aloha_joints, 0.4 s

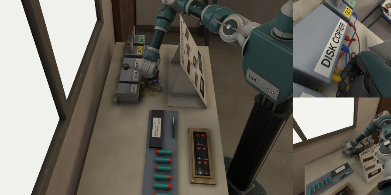R joints 33 90 -79 112 -121 84 -11, 227 -497 31, 1 -1 -100, -70 -72 0, 0, tips 16 38 106, 19 53 109, 7 45 63, -10 43 56, -22 42 51. Torso joints 740. Base. Camera 826 383 1012, -40 -58 -71, -83 56 1
[0.581, 1.575, -1.383, 1.951, -2.116, 1.461, -0.199, 0.00, 0.016, 0.038, 0.106, 0.019, 0.053, 0.109, 0.007, 0.045, 0.063, -0.010, 0.043, 0.056, -0.022, 0.042, 0.051, 0.740, 0.000, 0.000, 0.000]

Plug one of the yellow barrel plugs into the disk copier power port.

[0.583, 1.573, -1.381, 1.950, -2.113, 1.466, -0.201, 0.00, 0.019, 0.049, 0.099, 0.022, 0.041, 0.101, 0.007, 0.045, 0.064, -0.011, 0.043, 0.057, -0.021, 0.042, 0.051, 0.740, 0.000, 0.000, -0.002]
